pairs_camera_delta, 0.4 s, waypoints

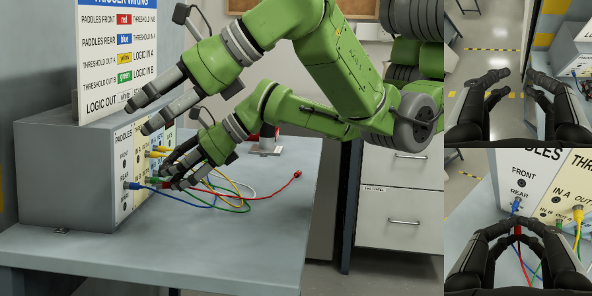R -104 57 1117, -80 58 15, -11 -39 91, 0, tips 18 -7 146, 18 6 146, -18 9 146, -18 -10 146. L -103 -47 764, -79 54 30, 21 -23 95, 26, tips 18 21 147, 18 -21 147, -18 -21 147, -18 21 147. Base. Camera 1300, 3 -97 -23

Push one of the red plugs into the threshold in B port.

R: position x=-14 y=+2 z=+41 rotation rx=+4.7 ry=+15.0 rz=+3.6 grip=+1 thumb thumb_x=+0 thumb_y=+2 thumb_z=-1 index index_x=+0 index_y=-4 index_z=-2 middle middle_x=+0 middle_y=-5 middle_z=-2 ring ring_x=+0 ring_y=+5 ring_z=-2 | L: position x=+0 y=+0 z=+0 grip=-1 index index_x=+0 index_y=+0 index_z=+0 middle middle_x=+0 middle_y=+0 middle_z=+0 ring ring_x=+0 ring_y=+0 ring_z=+0 | base forward=+0 left=+0 turn_left=+0.0
